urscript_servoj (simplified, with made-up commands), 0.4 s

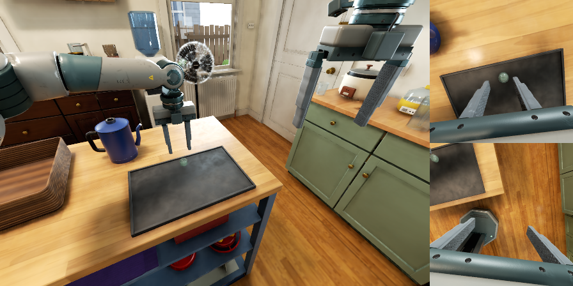R joints 147 48 -113 111 -49 98 -122, 449 -268 300, 0 0 -100, 0 -100 0, 128. L joints 112 22 -108 88 -69 82 -102, 648 97 92, 0 0 -100, 30 -96 0, 58. Torso joints 605. Base. Camera 144 -6 467, 81 -4 -58, -5 -100 0
right: servoj([2.5665, 0.8319, -1.9691, 1.9361, -0.8477, 1.7059, -2.1226])
right: rq_move(0)
left: servoj([1.9612, 0.3921, -1.8820, 1.5294, -1.2067, 1.4393, -1.7841])
left: rq_move(140)
set_torso([0.605])
set_base([0.000, 0.000, 0.0000])

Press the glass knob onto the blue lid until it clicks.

left: servoj([1.9500, 0.3804, -1.8989, 1.5424, -1.2135, 1.4054, -1.7663])
set_base([0.000, 0.000, -0.0002])
